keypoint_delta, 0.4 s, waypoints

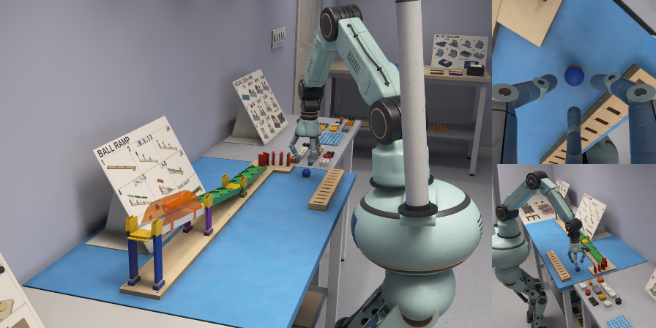R 228 611 2016, 0 100 -1, 97 0 -25, 46, tips 0 -31 147, 27 15 147, -27 16 147. Base. Camera 679, 0 30 95, 100 -2 0

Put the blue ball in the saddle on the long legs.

R499538500497501502506500499t500501500i500500500m501499500 B500500500
